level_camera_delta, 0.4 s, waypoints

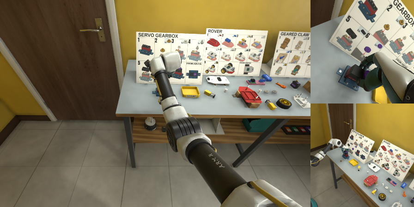R 67 479 662, 1 100 3, 0 -3 100, 26, tips 15 26 124, 24 67 125, 6 67 125, -10 43 56, -22 42 51. Base. Head -22 38. Camera 1353, 3 70 72, 100 -4 0

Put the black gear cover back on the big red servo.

R501517498499500500485t504533487i498483494m500483494r500500500l500501500 B500500500
